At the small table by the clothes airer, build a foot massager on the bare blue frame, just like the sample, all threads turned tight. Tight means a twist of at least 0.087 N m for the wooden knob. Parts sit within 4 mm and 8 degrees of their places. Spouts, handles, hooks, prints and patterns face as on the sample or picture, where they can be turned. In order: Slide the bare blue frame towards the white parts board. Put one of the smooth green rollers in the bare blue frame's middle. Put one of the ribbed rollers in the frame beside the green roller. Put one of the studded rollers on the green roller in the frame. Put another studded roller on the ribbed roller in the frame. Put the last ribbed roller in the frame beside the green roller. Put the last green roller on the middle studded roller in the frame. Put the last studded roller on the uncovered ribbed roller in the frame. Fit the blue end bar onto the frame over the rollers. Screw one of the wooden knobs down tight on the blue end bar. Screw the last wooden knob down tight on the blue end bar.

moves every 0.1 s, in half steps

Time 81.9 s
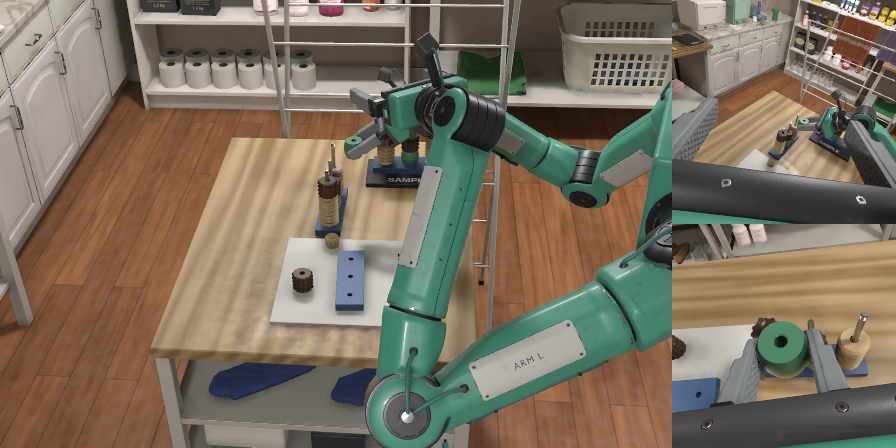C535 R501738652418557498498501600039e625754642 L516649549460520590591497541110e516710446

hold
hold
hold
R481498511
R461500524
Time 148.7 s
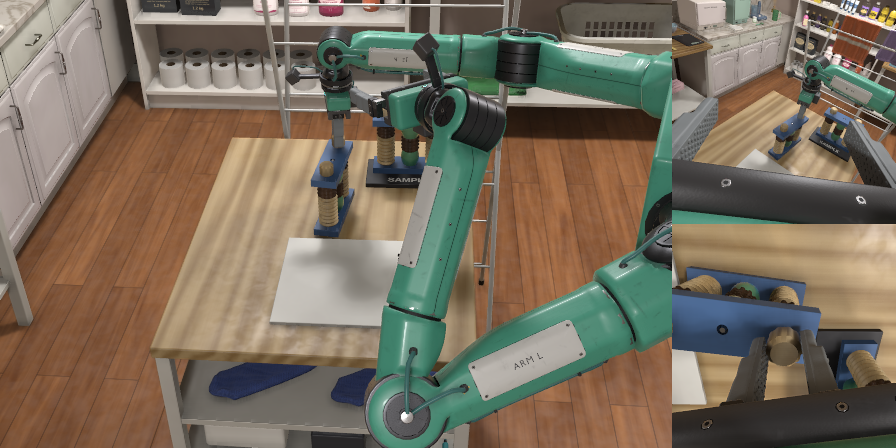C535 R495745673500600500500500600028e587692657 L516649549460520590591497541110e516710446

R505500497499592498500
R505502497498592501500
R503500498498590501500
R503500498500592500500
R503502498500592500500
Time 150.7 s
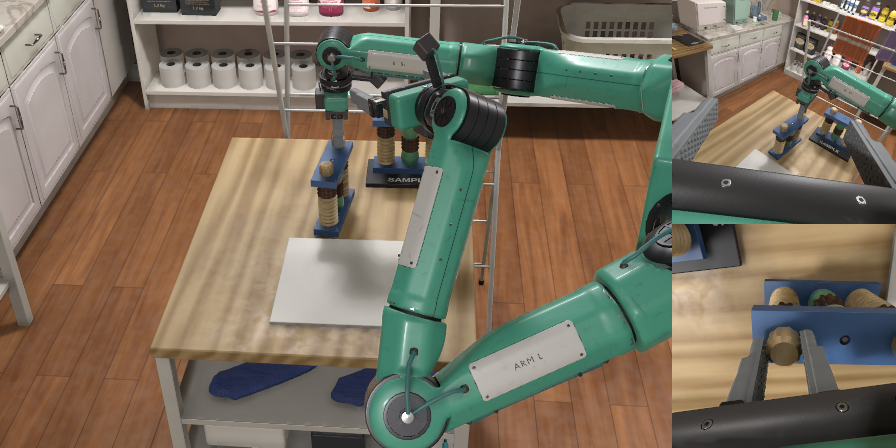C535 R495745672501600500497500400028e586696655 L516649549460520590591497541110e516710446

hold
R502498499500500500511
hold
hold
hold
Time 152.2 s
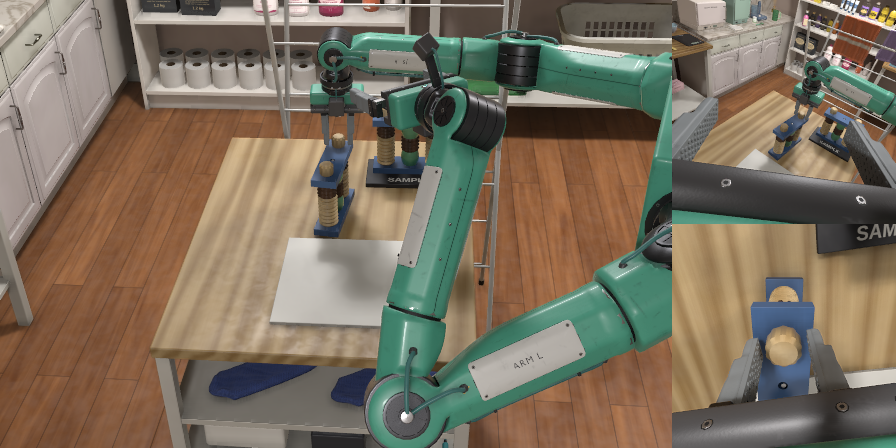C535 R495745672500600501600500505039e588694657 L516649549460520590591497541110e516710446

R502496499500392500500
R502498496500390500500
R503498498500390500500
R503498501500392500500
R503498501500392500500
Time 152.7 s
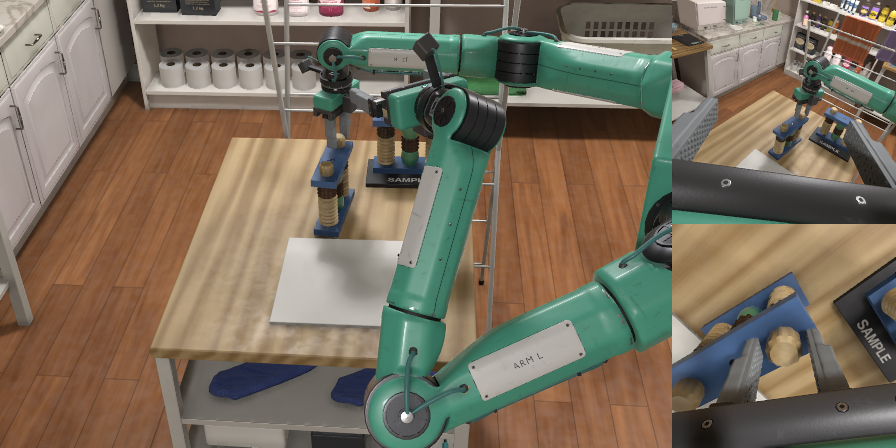C535 R495745672500600500555500583039e587692657 L516649549460520590591497541110e516710446

R503498498500392500500
R503496498498392501500
R503496498498392501500
R503498498501390502500
R503498498501392502500
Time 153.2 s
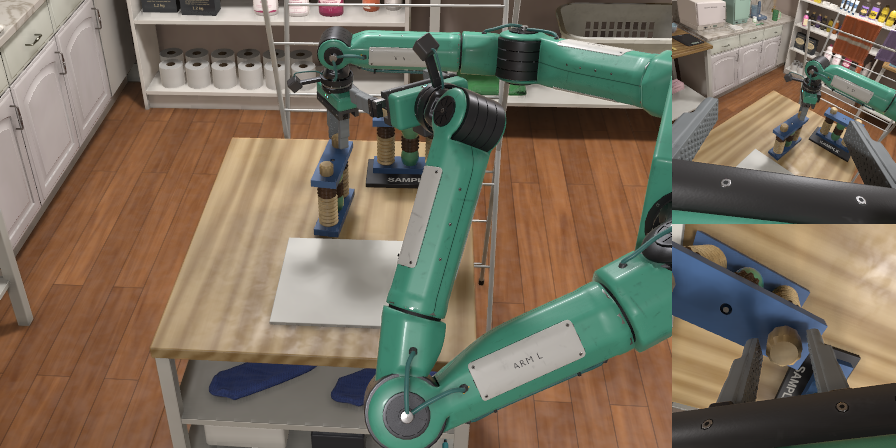C535 R495745672500600500448500586039e588690657 L516649549460520590591497541110e516710446

R502498499500392500500
R502498499500390500500
R503498498500392500500
R503496498500390500500
R503496498500392500500
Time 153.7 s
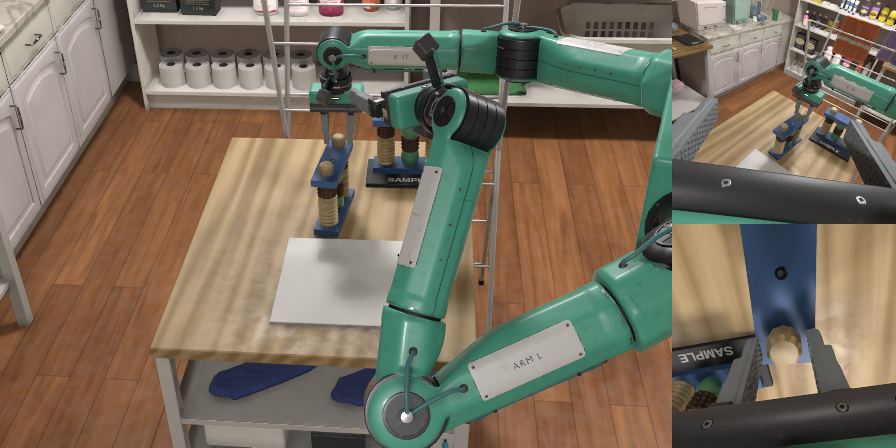C535 R495745672500600500400500500039e587689657 L516649549460520590591497541110e516710446

R503496498500392500500
R502496499500390500500
R502498499500390500500
R503498498500396500500
R503498498500434500500
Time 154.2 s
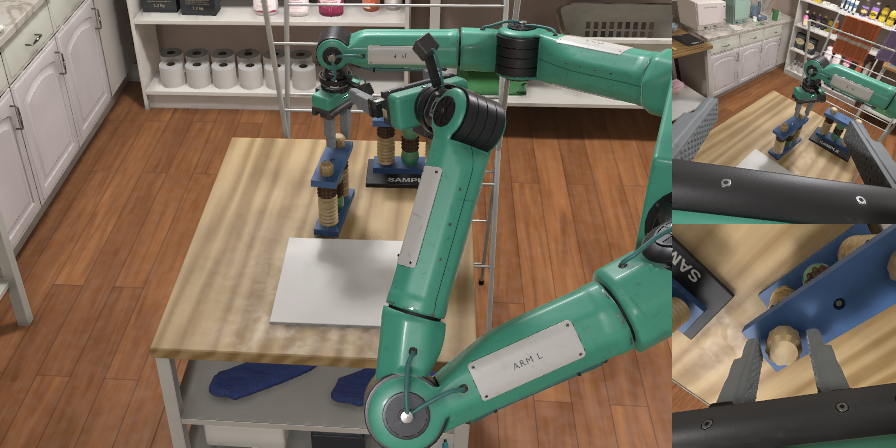C535 R495745672501600500444500417039e587688657 L516649549460520590591497541110e516710446

R503498498500476500500
R503498498
R503498498500500500479
hold
hold
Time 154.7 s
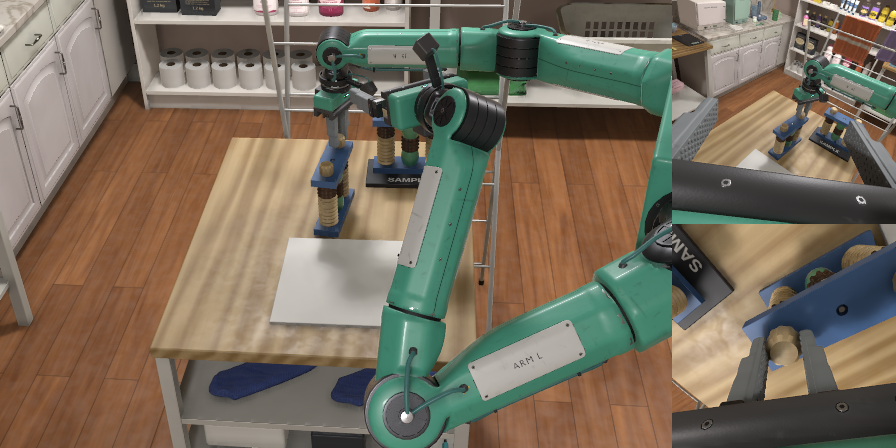C535 R495745672501600500448500415028e587688657 L516649549460520590591497541110e516710446

hold
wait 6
R503498498500546500500
R503498498500592500500
R503498498500608500500
R503498498500608500500e492510491
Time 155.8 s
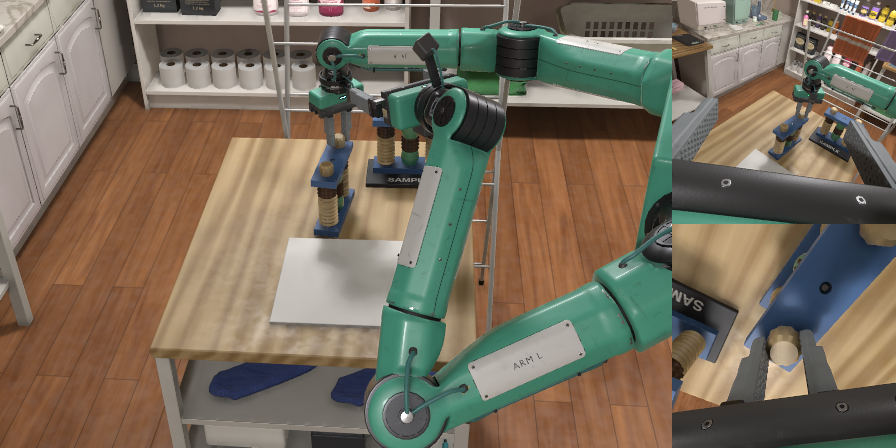C535 R495745672501600500411500454028e587688657 L516649549460520590591497541110e516710446

R503498498500610500500
R502498496500612500500
R502498496500610500500
R503498498500610500500
R503498498500610500500
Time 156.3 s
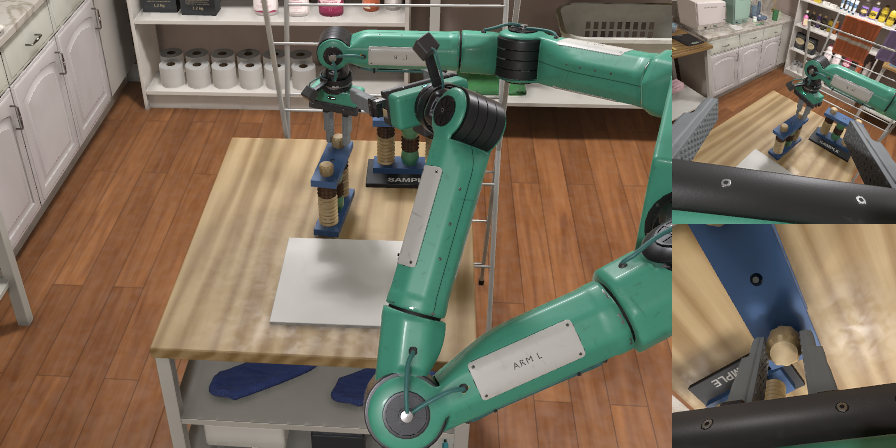C535 R495745672500600499416500554028e588690657 L516649549460520590591497541110e516710446

R503498498500610500500
R503498498500610500500
R503498498500610500500
R503498498500610500500
R503498498500610500500
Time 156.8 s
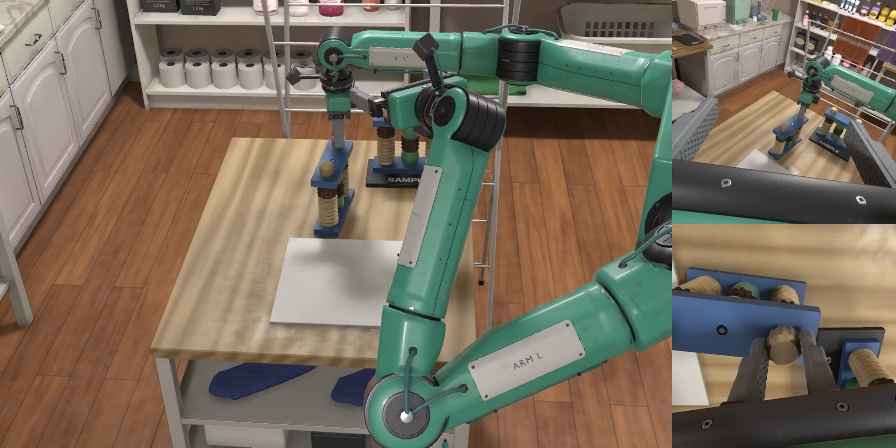C535 R495745672499600500503500600028e588691657 L516649549460520590591497541110e516710446

R503498498500610500500
R503498498500610500500e491510489
R503498498500610500500
R502498496500610500500
R502498496500610500500
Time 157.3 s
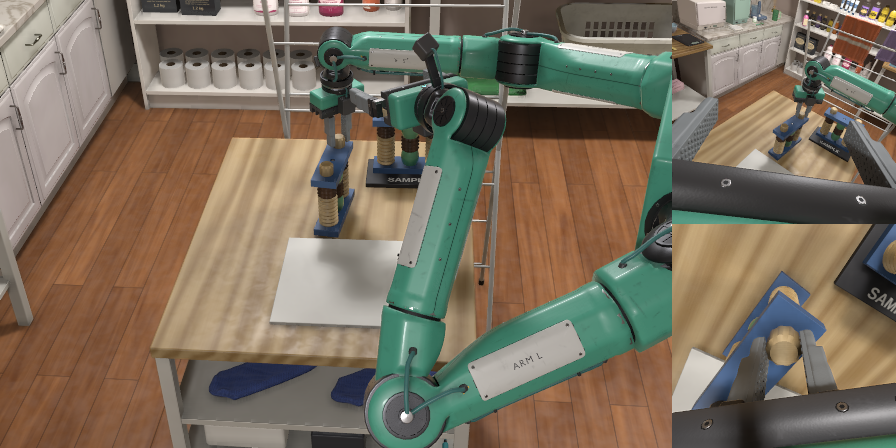C535 R495745672500600501588500547028e588693657 L516649549460520590591497541110e516710446

R503498498498610501500
R503498498498610501500
R503498498500610500500
R503498498500610500500
R503498498498610501500
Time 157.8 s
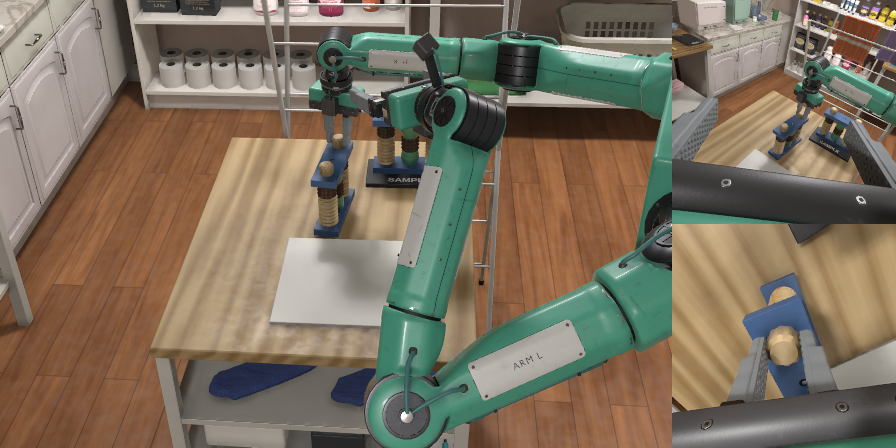C535 R495745672500600501586500448028e587694656 L516649549460520590591497541110e516710446

R503498498500610500500
R503498498500604500500
R503498498498572501500
R503498498500536500500
R503498498500520500500
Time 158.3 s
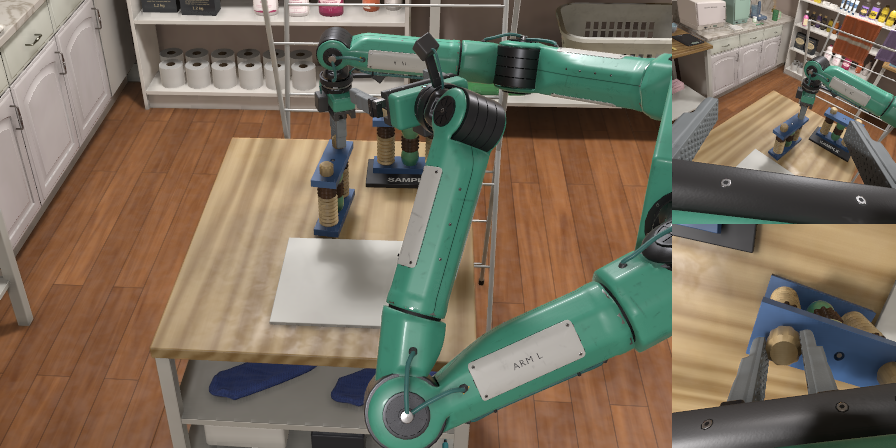C535 R495745672500600501528500404028e587695656 L516649549460520590591497541110e516710446

R503498498500518500500
R503498498500516500500
R503498498500516500500
R503498498500518500500
R503498498500518500500
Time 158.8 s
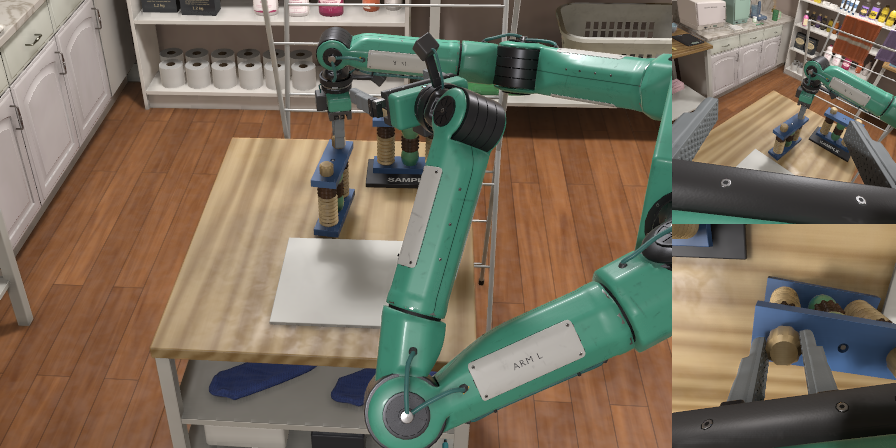C535 R495745672501600500510500401028e587695656 L516649549460520590591497541110e516710446

R503498498500516500500e490510487
R502498496500516500500
R499496494501516502500e483530475
R496494493501516502500e475554455
R505500497500514500511e475554455
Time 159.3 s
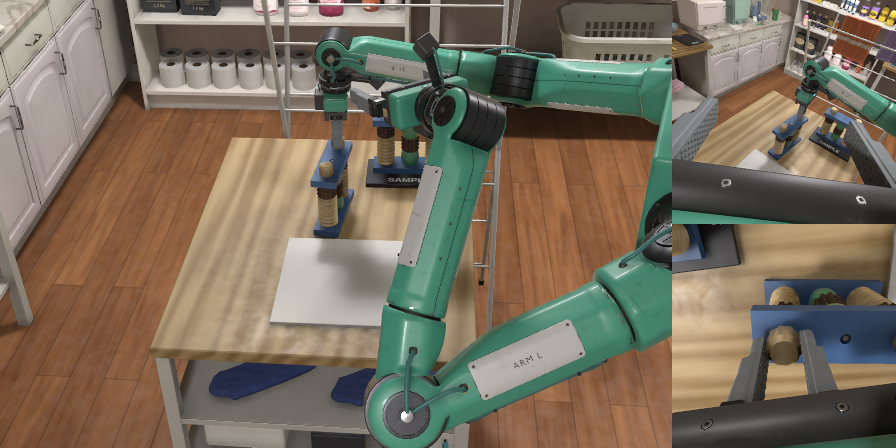C535 R494745672500600501495501400028e585703651 L516649549460520589591498541110e516710446

R509502499498508501500
R506500499500504500500
R504500500
hold
hold
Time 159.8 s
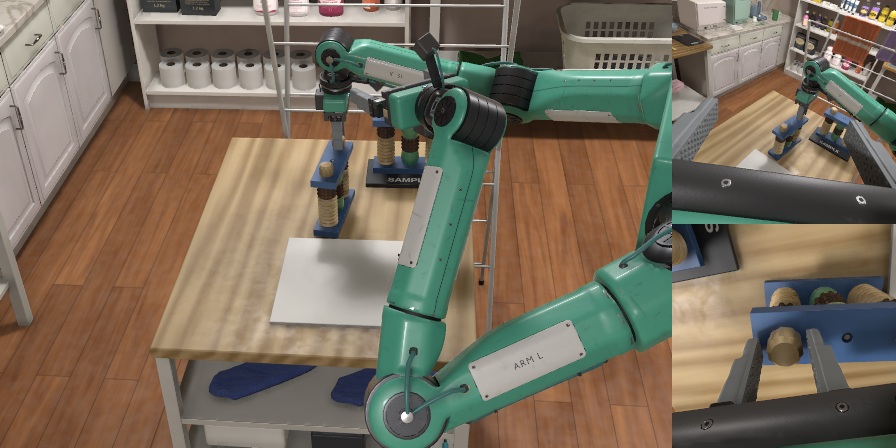C535 R495745672501600500490501400039e584707648 L516649549460520590591498541110e516710446

hold
hold
R503496498500454500500e493496493
R503498501498408501500
R502498499498392501500
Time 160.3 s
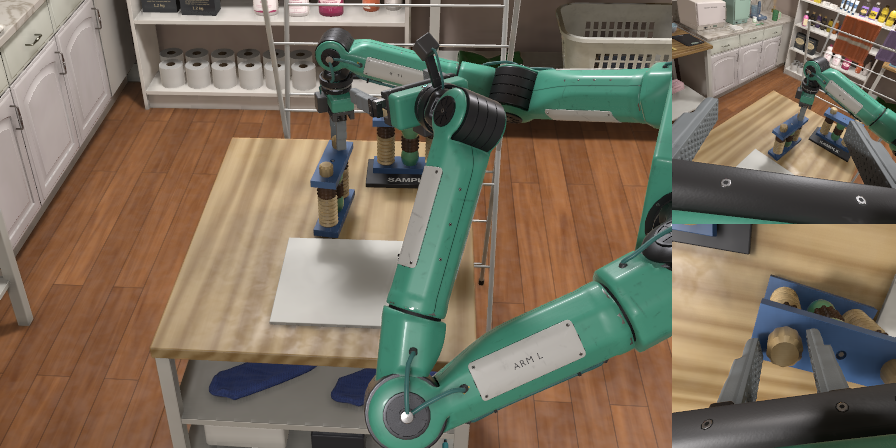C535 R495745672500600500534500406039e584706649 L516649549460520590591497541110e516710446

R503496501500392500500
R504496500501392502500
R503498498501392502500
R503498498500390500500
R502496499500390500500
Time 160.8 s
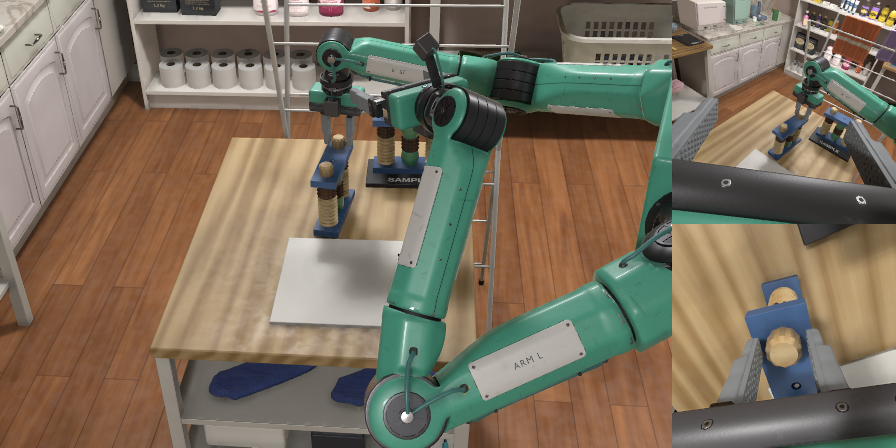C535 R495745672500600500598500481039e586703652 L516649549460520590591497541110e516710446

R502496499500392500500
R503498498500392500500e496494498
R504498500498392501500
R502498499498392501500
R502496499501390502500
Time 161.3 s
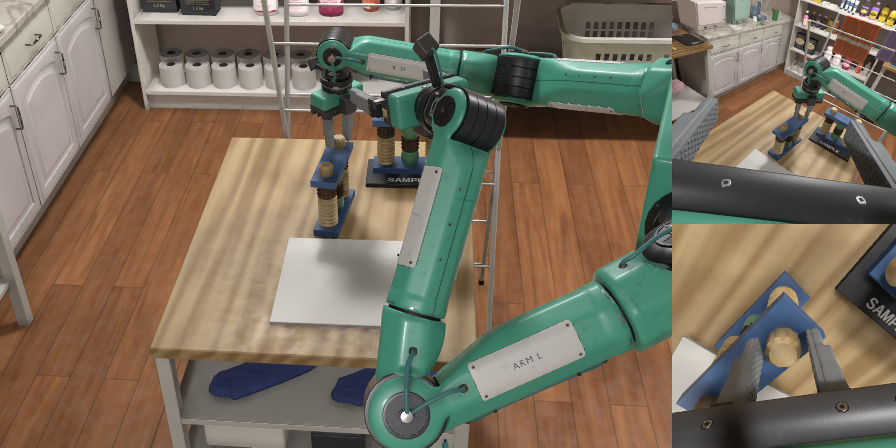C535 R495745672500600500567500574039e586701653 L516649549460520590591497541110e516710446

R503496498501390502500
R504498500500392500500
R502498499500392500500
R502496499500392500500
R503496498500392500500
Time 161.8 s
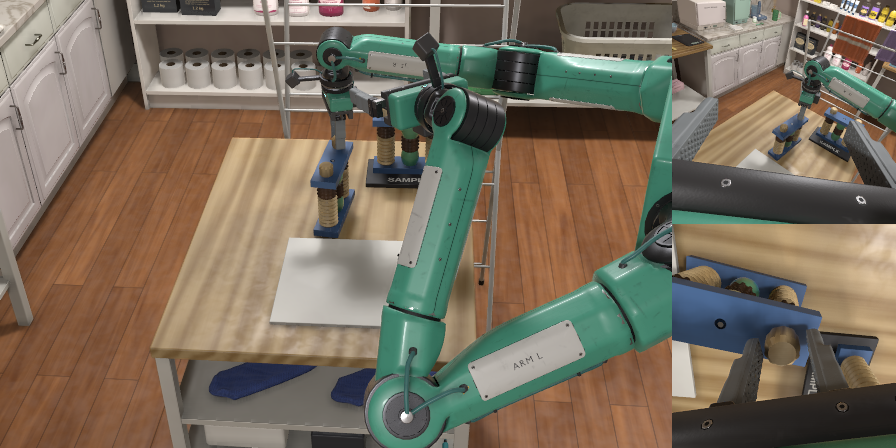C535 R495745672500600500472500596039e587698655 L516649549460520590591497541110e516710446

R503498498498392501500e493496493
R503498498498390501500
R503498498500390500500
R502498499500392500500
R502498499500392500500
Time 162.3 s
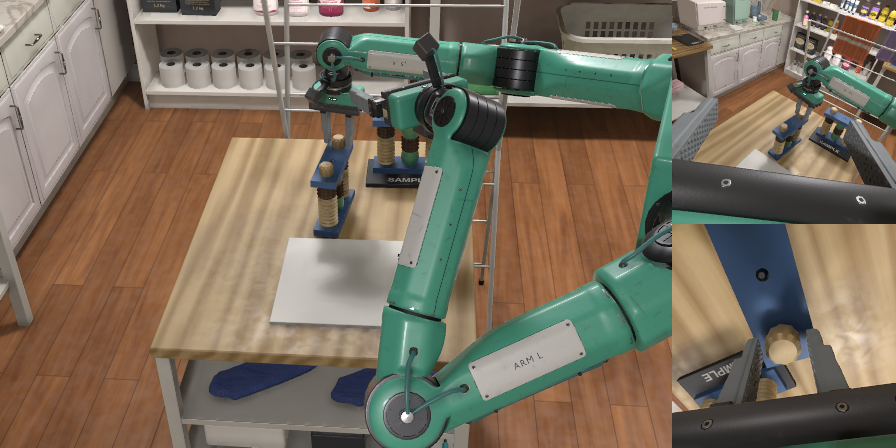C535 R495745672501600499403501525039e587696655 L516649549460520590591497541110e516710446

R503496498501390502500
R504496500501390502500
R504496500500392500500
R502498499500392500500
R502498499500400500500
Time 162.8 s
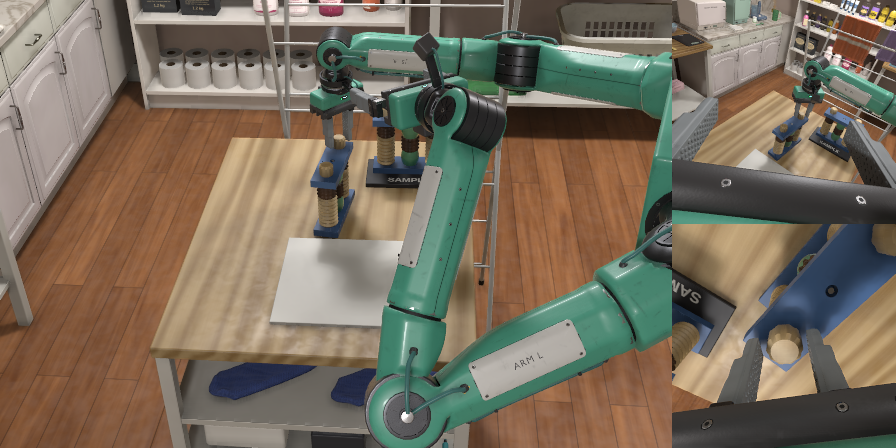C535 R495745672500600500428500430039e587694656 L516649549460520590591497541110e516710446

R503496498500438500500
R504496500500478500500
hold
R503498498500500500479
hold
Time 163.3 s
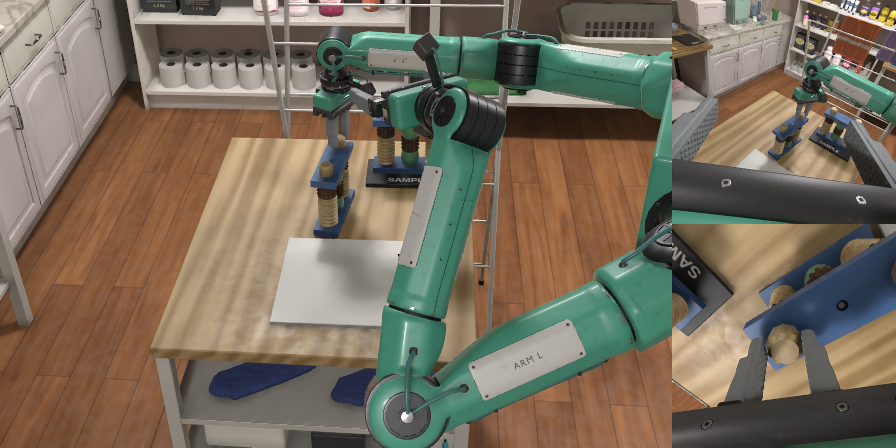C535 R495745672500600500442500418028e587693656 L516649549460520590591497541110e516710446

hold
hold
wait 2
R503498498500546500500e491510489
R503498498500592500500
R502498499500608500500
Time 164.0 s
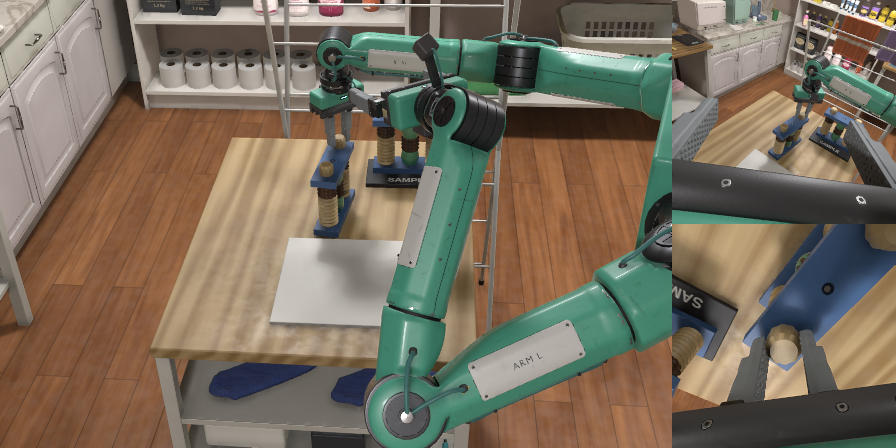C535 R495745672501600500413500451028e587695656 L516649549460520590591497541110e516710446

R502498499500608500500
R503498498500608500500
R503498498500610500500
R502498496500610500500
R501498497500610500500
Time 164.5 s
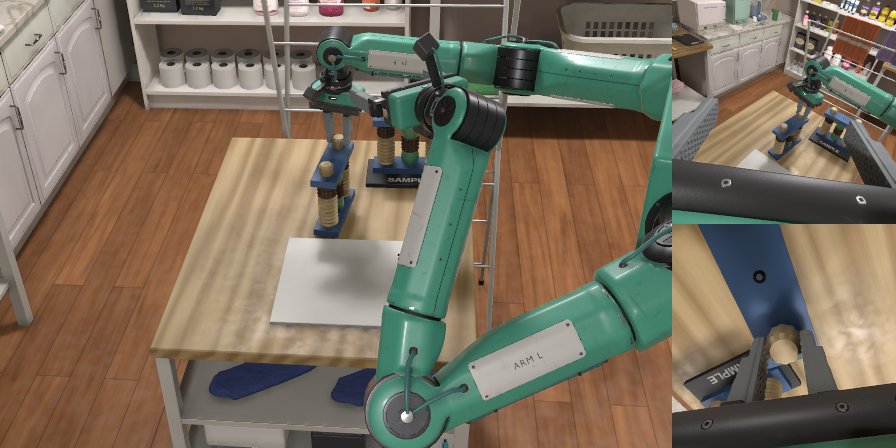C535 R495745672500600500408500540028e587696655 L516649549460520590591497541110e516710446

R501500497500608500500e492510486
R501500497500608500500
R502500499501610502500
R502500499501610502500
R503500498500608500500
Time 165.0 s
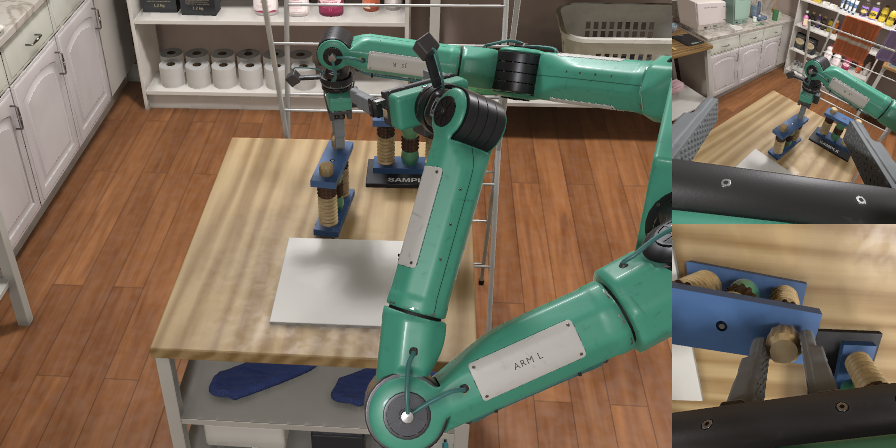C535 R495745672500600500498500600028e587698654 L516649549460520590591497541110e516710446

R503500498500608500500
R502500499500608500500e492512486
R502500499500610500500
R502500499500610500500
R502500499500610500500
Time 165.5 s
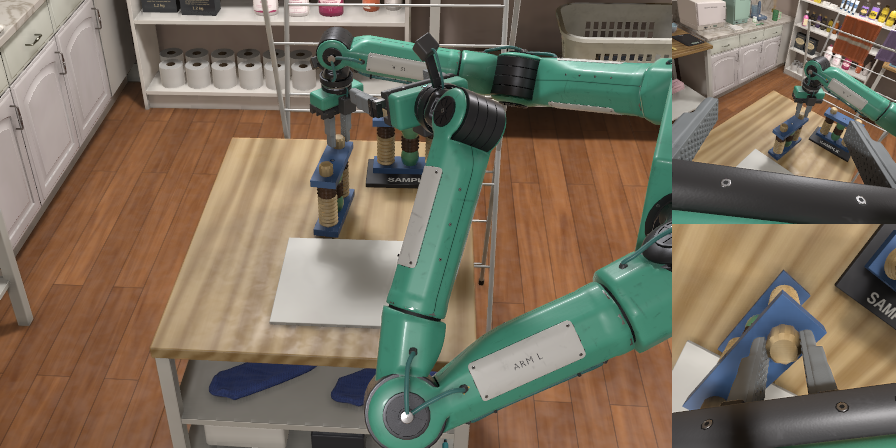C535 R495745672500600500585500553028e586701653 L516649549460520590591497541110e516710446

R504500500500608500500
R504500500500608500500
R503500501500608500500e488508484
R504500500500610500500
R504500500500610500500
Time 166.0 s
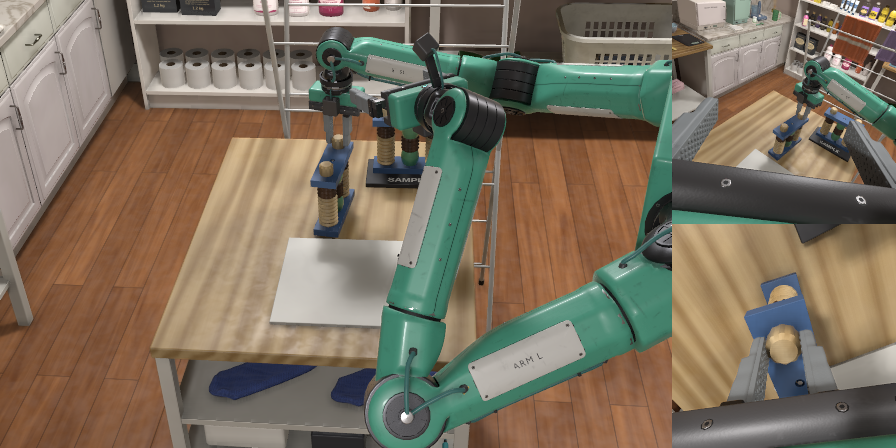C535 R495745672500600501589501455028e585704651 L516649549460520590591497541110e516710446

R504500500500608500500
R504500500500608500500
R503500498499610498500
R503500498499610498500e484508477
R503500498500602500511
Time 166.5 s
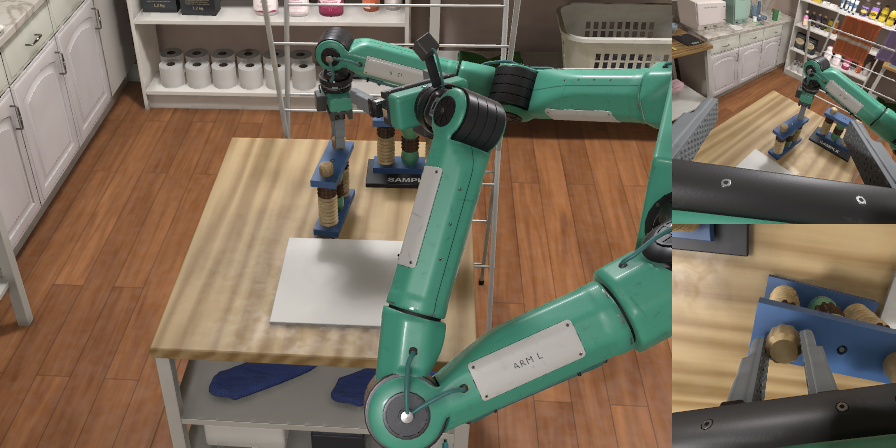C535 R495745672500600500508500400028e584706649 L516649549460520590591497541110e516710446

R505500497500564500500
hold
hold
hold
R502498499
R502498499500500500500
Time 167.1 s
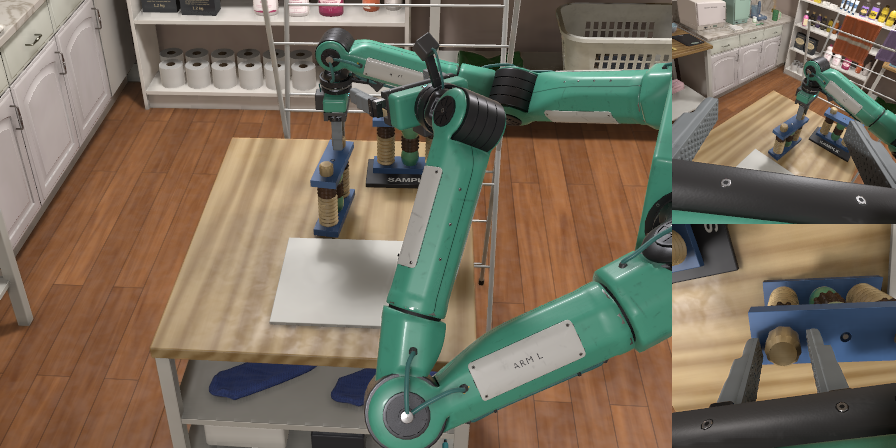C535 R495745672500600500490500401039e584707648 L516649549460520590591497541110e516710446

hold
hold
R503496498500456500500
R503496498500412500500
R503498501500398500500
R503498501500398500500
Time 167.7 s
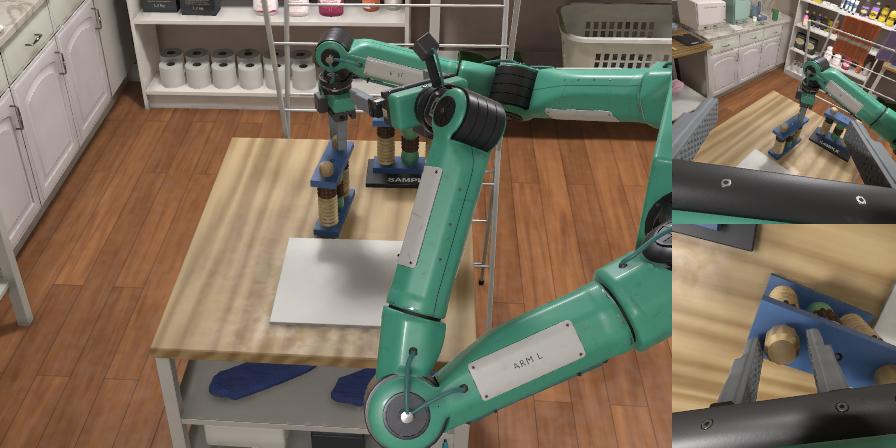C535 R495745672501600501540500408039e584705649 L516649549460520590591497541110e516710446

R504498500498396501500
R504496500498396501500
R502496499501396502500
R502496499501396502500
R503498498500398500500
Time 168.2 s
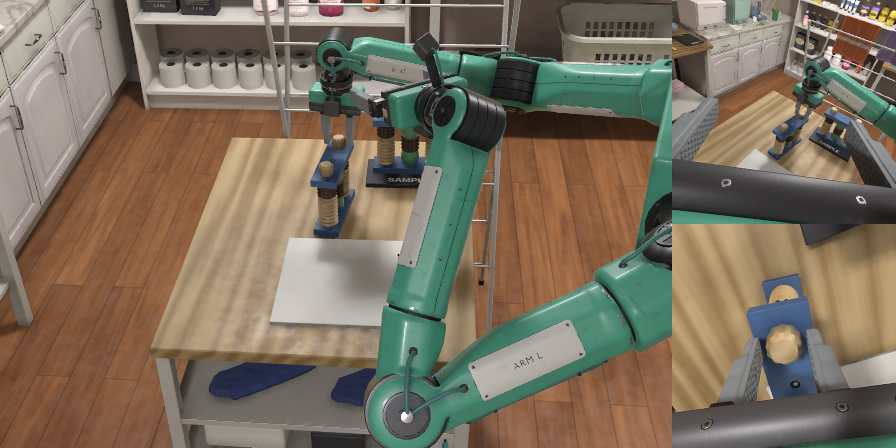C535 R495745672500600501598500482039e586703652 L516649549460520590591497541110e516710446

R503498498500396500500e493492497
R502498499500396500500
R502498499500396500500
R503496498500396500500
R503496498498396501500
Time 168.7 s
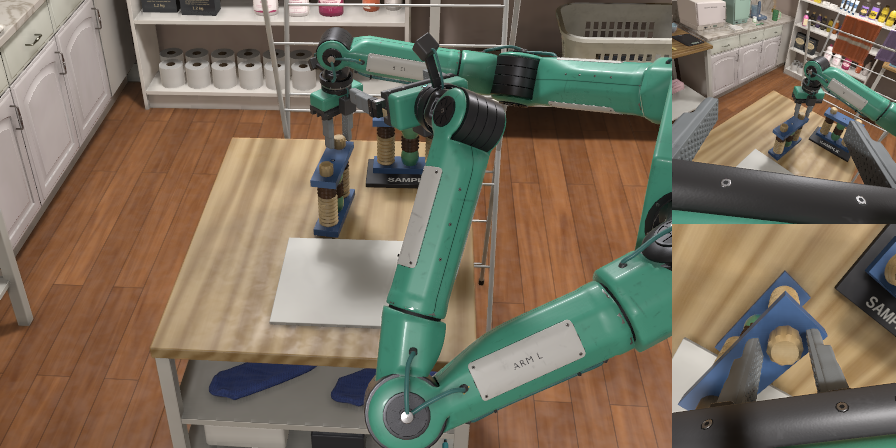C535 R495745672500600500569500572039e586700653 L516649549460520590591497541110e516710446

R503498501498396501500
R503498501501396502500
R503498498501398502500
R503496498500398500500e491496494
R503496498500396500500
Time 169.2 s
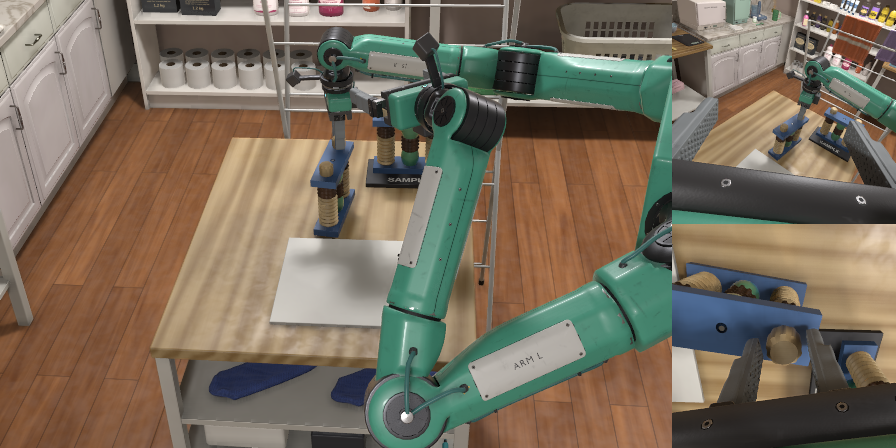C535 R495745672500600500479500598039e587698655 L516649549460520590591498541110e516710446

R503498498500396500500
R502496499500396500500
R502498499500396500500
R503498498500396500500
R503496498500404500500
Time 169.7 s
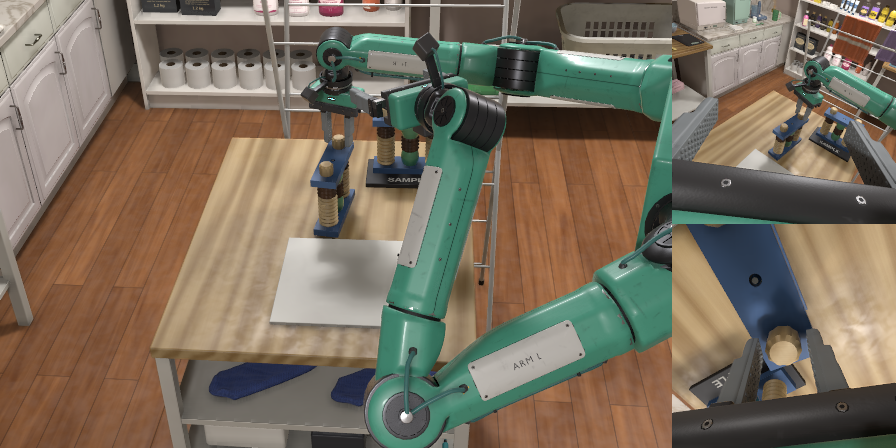C535 R495745672500600500407500536039e587696655 L516649549460520590591497541110e516710446

R503496498500440500500
hold
hold
R503498501498500501479
hold
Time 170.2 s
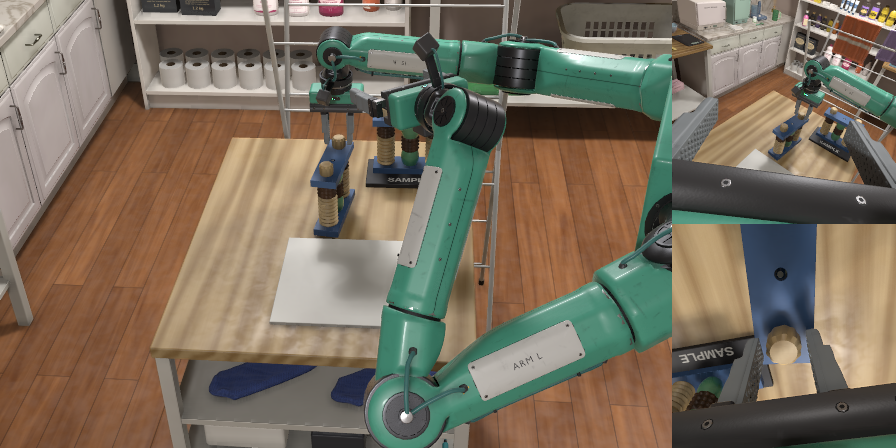C535 R495745672500600500401500510029e587695656 L516649549460520590591497541110e516710446

R503498498500500500500
hold
hold
hold
R503502498500518500500
R503508498500548500500
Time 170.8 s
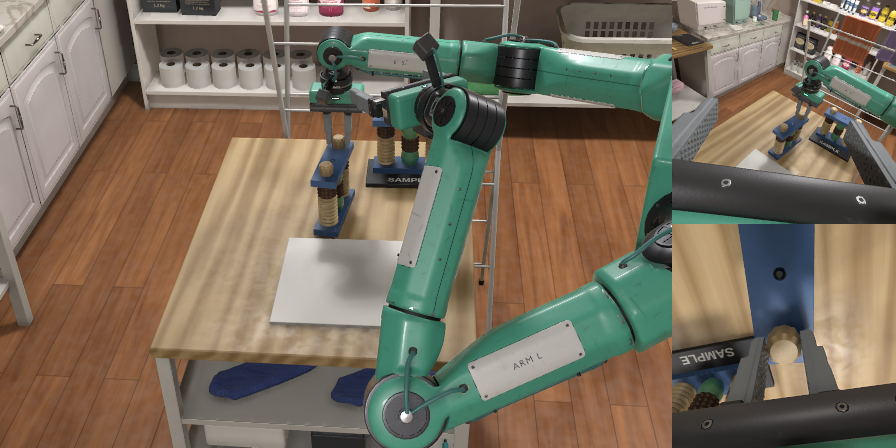C535 R495745672500600500401500512028e587695656 L516649549460520590591497541110e516710446

R503512498500568500500
R503514498499574498500
R503514498499576498500
R503514498499576498500
R503514498499568498500
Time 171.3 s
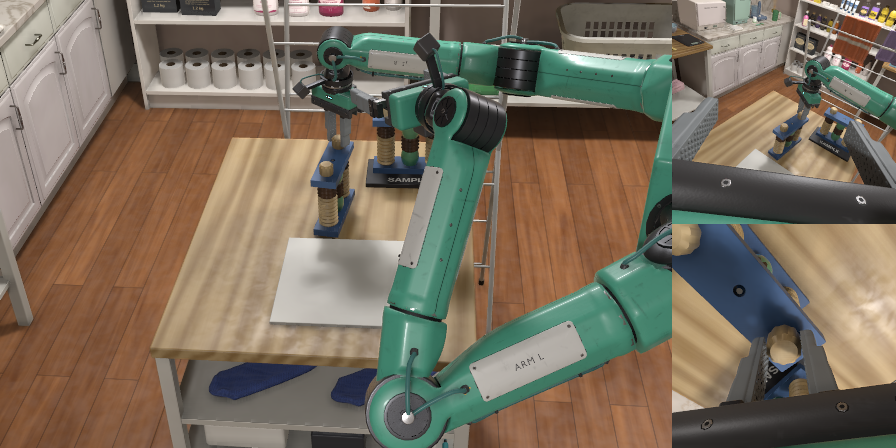C535 R495745672499600500433500574028e587696655 L516649549460520590591498541110e516710446

R503514498499556498500
R503514498499546498500
R503512498499542498500
R503512498500542500500
R503512498500542500500
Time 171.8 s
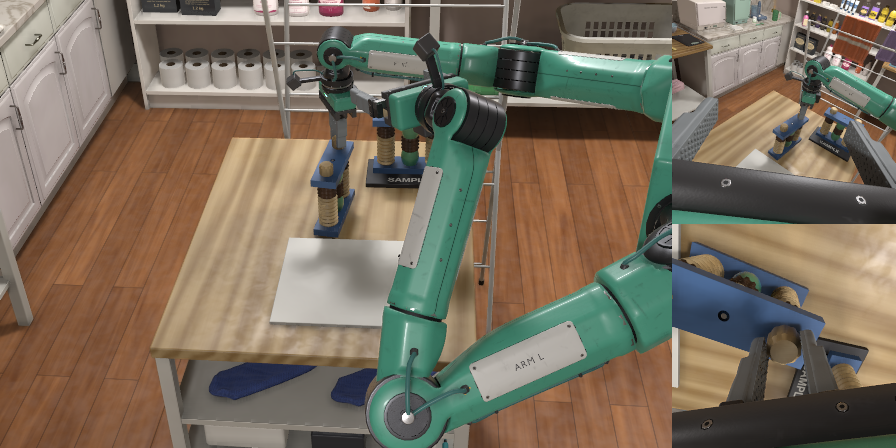C535 R495745672499600500472500596028e587697655 L516649549460520590591497541110e516710446

R503512498499542498500
R503512498499542498500
R503514498500542500500
R503514498500544500500
R503512498497538499500
